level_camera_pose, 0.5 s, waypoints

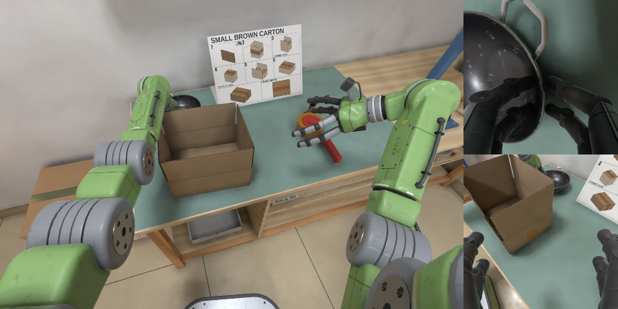R 208 433 455, -73 57 37, 45 0 89, 126, tips 19 -74 146, 18 74 147, -18 74 147, -18 -74 146. L -230 651 674, 3 92 38, -8 38 -92, 10, tips 19 13 147, 18 -14 147, -18 -14 147, -18 14 147. Base. Head -4 52. Camera 1408, 0 79 61, 100 0 0
R552608364427557537545500589126t500500500i500500500m500500500r500500500 L443663419503592538492538408010t500500500i500500500m500500500r500500500 B500500500 E500500

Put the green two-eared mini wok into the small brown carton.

Ri500499500m500501499 L443663419503592538493538408000t500488497i500515495m500514496r500485495
